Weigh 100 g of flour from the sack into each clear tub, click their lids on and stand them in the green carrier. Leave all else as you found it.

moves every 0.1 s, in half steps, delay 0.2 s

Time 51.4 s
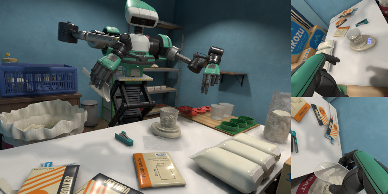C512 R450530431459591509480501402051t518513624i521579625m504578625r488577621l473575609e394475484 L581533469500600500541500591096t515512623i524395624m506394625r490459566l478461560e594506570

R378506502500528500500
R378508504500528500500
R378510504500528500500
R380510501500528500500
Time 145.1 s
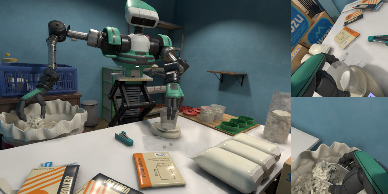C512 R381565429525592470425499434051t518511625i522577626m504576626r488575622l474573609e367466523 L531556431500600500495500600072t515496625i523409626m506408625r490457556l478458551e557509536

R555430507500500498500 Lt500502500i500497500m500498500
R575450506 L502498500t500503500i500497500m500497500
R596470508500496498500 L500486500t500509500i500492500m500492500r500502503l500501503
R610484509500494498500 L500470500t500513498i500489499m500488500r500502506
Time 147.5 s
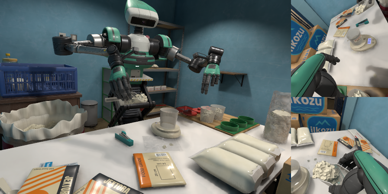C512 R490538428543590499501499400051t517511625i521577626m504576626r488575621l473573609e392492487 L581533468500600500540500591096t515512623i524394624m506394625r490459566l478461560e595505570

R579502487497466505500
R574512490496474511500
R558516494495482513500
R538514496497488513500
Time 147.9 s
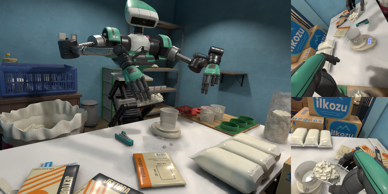C512 R505538426541591510525499403051t517511625i521577626m504576626r488575621l473573609e401494482 L581533468500600500540500592096t515512623i524394624m506394625r490459566l478461560e595505569

R516508499
R504502501
hold
hold
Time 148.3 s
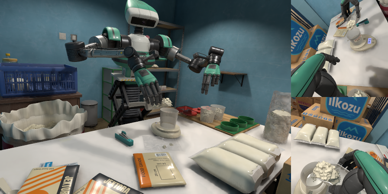C512 R513541425532594512535500406051t517511625i521577626m504576626r488575621l473573609e411497478 L582533468500600500540500592096t515512623i524394624m506394625r490459566l478461560e595505569

hold
hold
Rt501557477l500498500
hold
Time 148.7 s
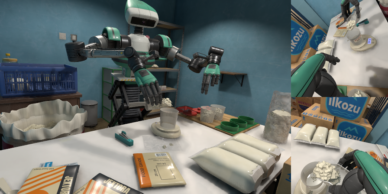C512 R513541425533594511535499406051t517511625i521577626m504576626r488575621l473573609e411497478 L581533468500600500540500592096t515512623i524394624m506394625r490459566l478461560e595505569

hold
hold
R500498500
hold
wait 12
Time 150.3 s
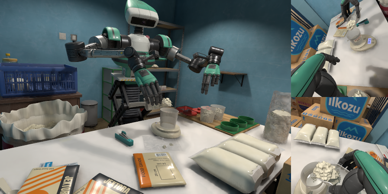C512 R513541425533594511534499406051t517511625i521577626m504576626r488575621l473574609e411497478 L581533468500600500540500592096t515512623i524394624m506394625r490459566l478461560e595505569

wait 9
R500496502497500505500
R502494502496500511500
R509490504494500522500
R513488505492500530500e541482483
R516486507489500535500e549478481
R514484507488500537500
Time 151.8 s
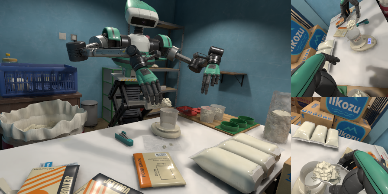C512 R513540425525596509534500406051t517511625i521577626m504576626r488575621l473574609e413496477 L581533468500600500540500592096t515512623i524394624m506394625r490459566l478461560e595505569

R514486509488500537500
R514484507488500537500
R514486507488500539500
R516486507488500539500
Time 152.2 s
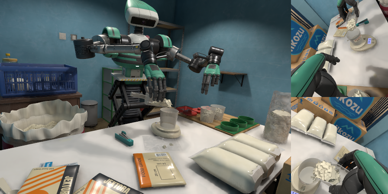C512 R516537426497600499534500406051t517511625i521577626m504576626r488575621l473574609e427491473 L581533468500600500540500592096t515512623i524394624m506394625r490459566l478461560e594505569

R518488508490500539500
R518490506490500537500
R518490506488500537500
R518492506488500537500
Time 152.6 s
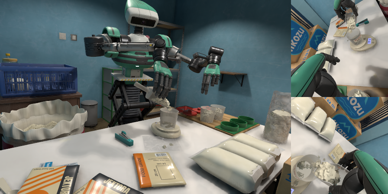C512 R517534427473596492534502406051t517511625i521577626m504576626r488575621l473574609e438489472 L581533468500600500540500592096t515512623i524394624m506394625r490459566l478461560e595505569

R518494508490498537500e568482510
R516494507491500535500e564482513
R511494504491500526500
R507496503493500516500
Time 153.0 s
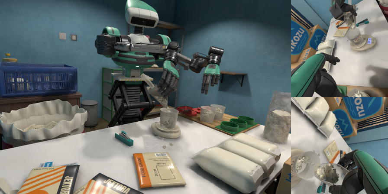C512 R520532428447583484534503406051t517511625i521577626m504576626r488575621l473574609e455484474 L581533468500600500540500592096t515512623i524394624m506394625r490459566l478461560e595505569

R502498502
hold
hold
R500498502
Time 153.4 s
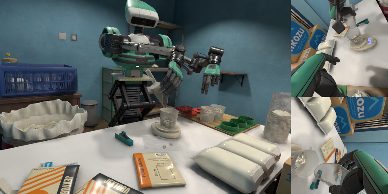C512 R521531428439577481533503406051t517511625i521577626m504576626r488575621l473574609e459484475 L581533468500600500540500592096t515512623i524394624m506394625r490459566l478461560e594505569

R500498502500500502500
R498498500500500500500
R488494501501502496500
R473488500504504489500
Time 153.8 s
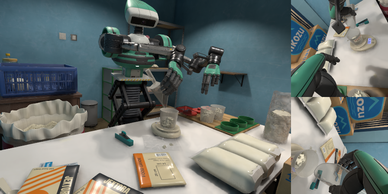C512 R521531428438576481533503406051t517511625i521577626m504576626r488575621l473574609e459484475 L581533468500600500540500592096t515512623i524394624m506394625r490459566l478461560e594505569

R447480499508508480500
R424472500508512472500
R406474500506516472500
R396482502506520478500e389498497
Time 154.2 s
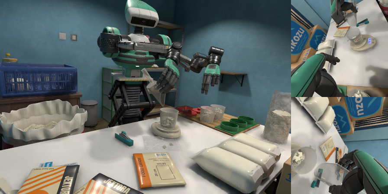C512 R516529428444581485531503405051t517511625i521577626m504576626r488575621l473574609e451484473 L582533468500600500540500592096t515512623i524394624m506394625r490459566l478461560e595505569

R389494505503524487500e396496504
R385502506503526493500
R381510507502528498500
R379510508500530500500
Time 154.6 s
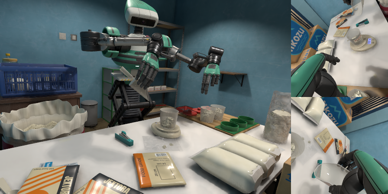C512 R496526429456590494519502402051t517511625i521577626m504576626r488575621l473574609e429483472 L581533468500600500540500592096t515512623i524394624m506394625r490459566l478461560e594505569

R379510508500530502500
R379510508502528500500
R379510508502528500500e417494540
R379510508500528500500e423486543
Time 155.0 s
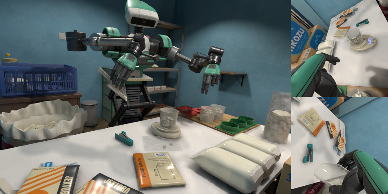C512 R472528430457590503499502400051t517511625i521577626m504576626r488575621l473574609e410485476 L581533468500600500540500592096t515512623i524394624m506394625r490459566l478461560e595505569

R381510507500530500500
R379510510500530500500
R379508508500528500500
R379510508500528500500
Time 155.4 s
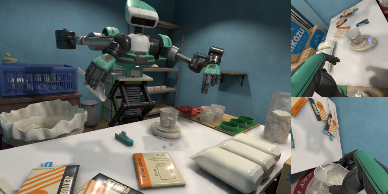C512 R447531432460591511479503402051t517511625i521577626m504576626r488575621l473574609e393483485 L581533468500600500540500592096t515512623i524394624m506394625r490459566l478461560e594505569

R381510507500528500500
R379510510500528500500
R381510509500528500500
R384514511500528500500
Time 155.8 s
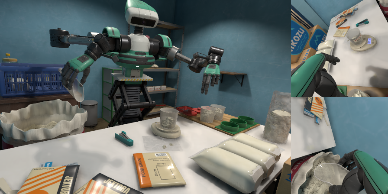C512 R423533434463591519459503409051t517511625i521577626m504576626r488575621l473574609e380481496 L581533468500600500540500592096t515512623i524394624m506394625r490459566l478461560e595505569

R395524514502526502500
R406540520503522503500
R424560527505518505500
R440576533506516507500
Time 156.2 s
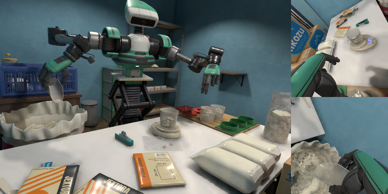C512 R400536436468591526443503418051t517511625i521577626m504576626r488575621l473574609e373478507 L581533468500600500540500592096t515512623i524394624m506394625r490459566l478461560e595505569

R455592538508514509500
R464600542508510510500
R466606544510510510500
R466606544508510509500
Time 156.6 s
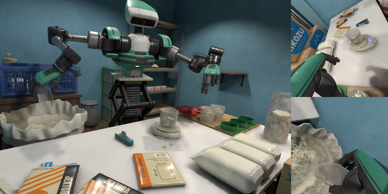C512 R385554444467588535432504427051t517511625i521577626m504576626r488575621l473574609e371478509 L581533468500600500540500592096t515512623i524394624m506394625r490459566l478461560e595505569

R475608534508508507500
R484608522505506503500
R498606502500504500500
R510598490493502495500
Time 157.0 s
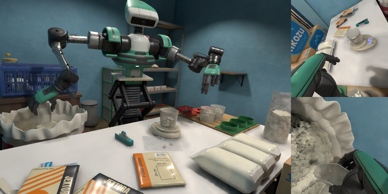C512 R379573451465584542428504431051t517511625i521577626m504576626r488575621l473574609e374481506 L581533468500600500540500592096t515512623i524394624m506394625r490459566l478461560e595505569

R518568480483500487500
R522536477473498479500
R521516475468498474500
R523512475468500474500
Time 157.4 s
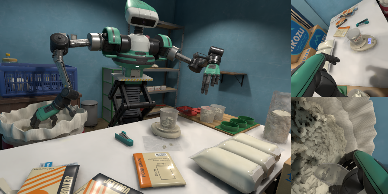C512 R380593450468586539427504432051t517511625i521577626m504576626r488575621l473574609e379489499 L581533468500600500540500592096t515512623i524394624m506394625r490459566l478461560e595505570

R525512472468500474500
R528514467467500472500
R532514458467500472500
R539512453467500472500
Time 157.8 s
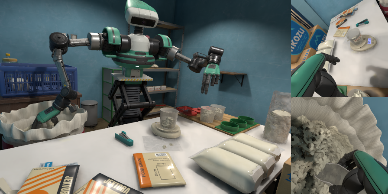C512 R386596444485597518428502431051t517511625i521577626m504576626r488575621l473574609e377487501 L581533468500600500540500592096t515512623i524394624m506394625r490459566l478461560e595505569

R538502457467500472500
R526490470467500472500
R508476490468500474500
R490458510470500476500
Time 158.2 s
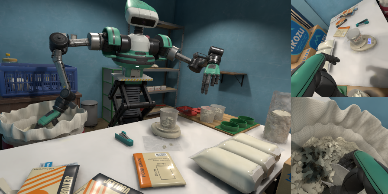C512 R394598434507600493428501431051t515511625i521577626m504576626r487576622l473574609e376487502 L581533468500600500540500591096t515512623i524394624m506394625r490459566l478461560e595505569

R480428523475500479500e462444559 Le500500498
R481406525480500482500
R484406522487500488500
R485422517
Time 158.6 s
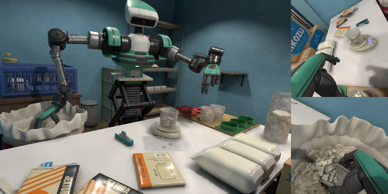C512 R394590434522595476428499431051t515511625i521577626m504576626r487576622l473574609e372480509 L581533468500600500540500592096t515512623i524394624m506394625r490459566l478461560e594505569

R493454508
hold
hold
hold
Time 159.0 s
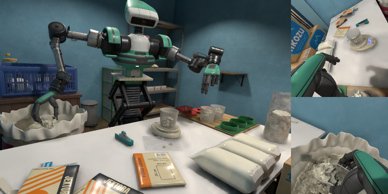C512 R392574438526592471428499431051t515511625i521577626m504576626r487576622l473574609e367471520 L581533468500600500540500592096t515512623i524394624m506394625r490459566l478461560e594505569

R498498500t505557478i500469491l499497500
hold
hold
hold
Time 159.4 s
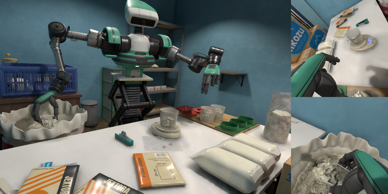C512 R391574437526592471428499431051t516511625i522577626m504576626r488576622l472574609e367471520 L581533468500600500540500592096t515512623i524394624m506394625r490459566l478461560e594505569

hold
hold
hold
Rr500494499l501496500
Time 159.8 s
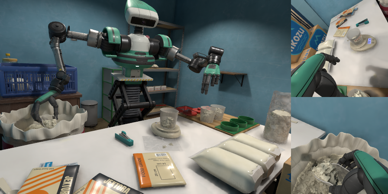C512 R391574437526592471428499431051t517511625i522577626m504576626r488576622l472574609e367471520 L581533468500600500540500592096t515512623i524394624m506394625r490459566l478461560e594505569

hold
hold
R476498530
R459498550
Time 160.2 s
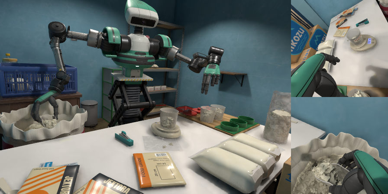C512 R391574437526592471428499431051t517511625i522577626m504576626r488576622l473574609e367471520 L581533468500600500540500592096t515512623i524394624m506394625r490459566l478461560e594505569

R484498520l500498500
R530498469
R536486458500502500500
R520468479500504500500
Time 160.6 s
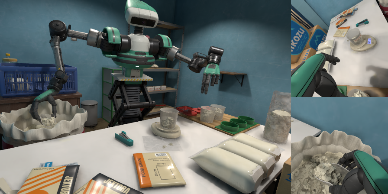C512 R389574440526592471428499431051t517511625i522577626m504576626r488576622l473574609e366469522 L581532468500600500540500592096t515512623i524394624m506394625r490459566l478461560e594505570

R504436501500506500500
R506410509498508498500
R514402507498508498500
R528410504498506498500
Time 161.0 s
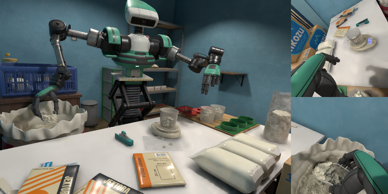C512 R392566438525592470426499433051t517511625i522577626m505576626r488576622l473574609e366467523 L581533467500600500540500592096t515512623i524394624m506394625r490459566l478461560e594505569

R550428504
R570448501500500498500
R590468501500496498500
R605482502500494498500
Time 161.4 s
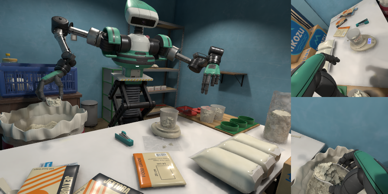C512 R399549439525591468423499436051t517511625i522577626m505576626r488576622l473574609e366461531 L581533468500600500540500592096t515512623i524394624m506394625r490459566l478461560e594505569

R613488502500492498500
R615490502500492498500
R613490502500492498500
R611490501500490498500
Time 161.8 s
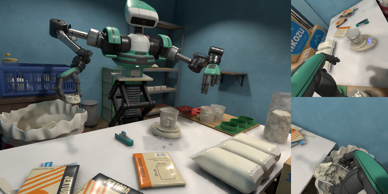C512 R420545439527591469426499433051t517511625i522577626m505576626r488576622l473574609e367465523 L581533468500600500540500592096t515512623i524394624m506394625r490459566l478461560e594505569

R606488498498486500500
R601490495498482500500
R594490492500478498500
R590490489500474498500
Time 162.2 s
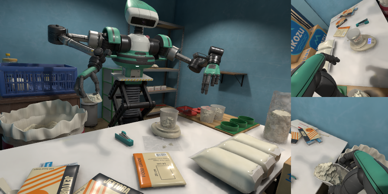C512 R443543440530591471432499427051t517511625i522577626m505576626r488576622l473574609e371475510 L581533468500600500540500592096t515512623i524394624m506394625r490459566l478461560e594505569

R581492485500468498500
R576492482500464498500
R572492481500462498500
R571490479498460498500
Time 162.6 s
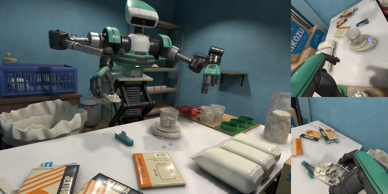C512 R461541437536591477447499415051t517511625i522577626m505576626r488576622l473574609e378483500 L581533468500600500540500592096t515512623i524394624m506394625r490459566l478461560e594505569

R571490479498460498500e523510475
R571490479500460500500
R573490478500460500500
R573492478500460498500
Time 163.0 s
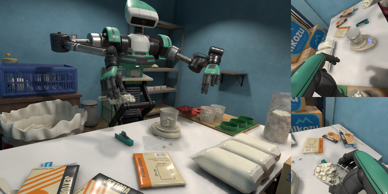C512 R476540434541590488473499404051t517511625i522577626m505576626r488576622l473574609e382486495 L581533468500600500540500592096t515512623i524394624m506394625r490459566l478461560e594505569

R571492479500460498500
R571492477498460498500
R571492477498460498500
R571494479498462500500
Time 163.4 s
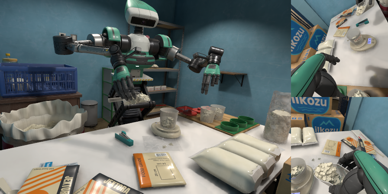C512 R493538429543590502505499400051t517511625i522577626m505576626r488576622l473574609e392490487 L581533468500600500540500592096t515512623i524394624m506394625r490459566l478461560e594505569

R570502483499468506500
R567512488496474511500
R553516491497482513500
R536512494496490511500e541500481
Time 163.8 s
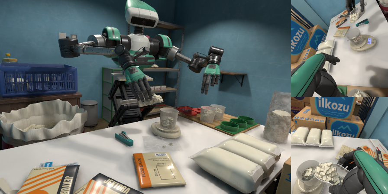C512 R506538426539591511527500404051t517511625i522577626m505576626r488576622l473574609e400492482 L581533468500600500540500592096t515512623i524394624m506394625r490459566l478461560e594505569

R516506499497496507500t504558477
hold
hold
hold
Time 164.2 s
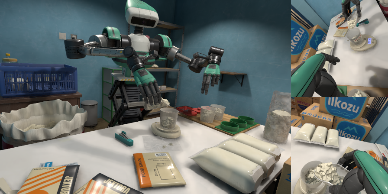C512 R512541425532594511534499406051t517511625i522577626m505576626r488576622l473574609e409493478 L581533468500600500540500592096t515512623i524394624m506394625r490459566l478461560e594505569

hold
hold
hold
hold
hold
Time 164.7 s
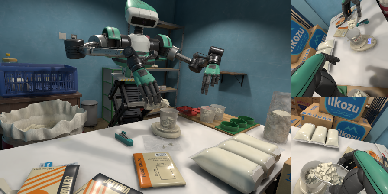C512 R512541425532594511534499406051t517511625i522577626m505576626r488576622l473574609e409493478 L581533468500600500540500592096t515512623i524394624m506394625r490459566l478461560e594505569

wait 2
R502498502499500504500
R504494501496500511500
R511490504494500522500
R515488505492500528500
R518486506489500535500
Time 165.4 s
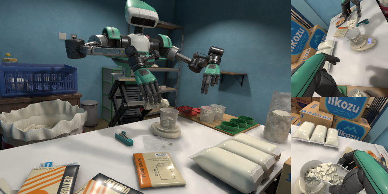C512 R512540425528596509533499406051t517511625i522577626m505576626r488576622l473574609e410493477 L581533468500600500540500592096t515512623i524394624m506394625r490459566l478461560e594505569

R515484505488500537500
R516484507488500539500
R516486507488500537500
R518486506488500537500
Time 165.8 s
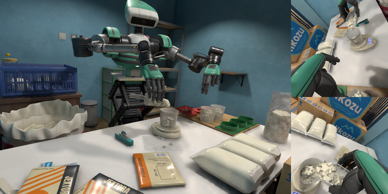C512 R514538426504600502534500406051t517511625i522577626m505576626r488576622l473574609e420491474 L581533468500600500540500592096t515512623i524394624m506394625r490459566l478461560e594505569

R518486506488500537500e570476491
R520488506490500539500
R518488506490500539500
R518492506488500537500
